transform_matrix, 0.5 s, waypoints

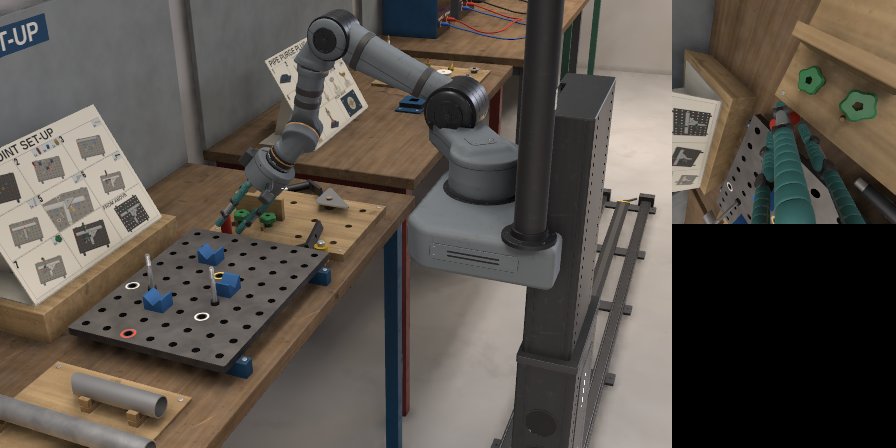R 689 -97 44, 63 13 -77, -20 -93 -32, 48. Base. Camera -300 1414 917, 38 -81 -45, -91 -41 -4
matrix: 0.752 -0.202 0.627 0.689 -0.355 -0.926 0.127 -0.097 0.555 -0.318 -0.769 0.044; gripper: 0.048
base: 0.000 0.000 0.000

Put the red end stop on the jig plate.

matrix: 0.750 -0.202 0.630 0.692 -0.360 -0.924 0.132 -0.096 0.555 -0.326 -0.766 0.043; gripper: 0.020
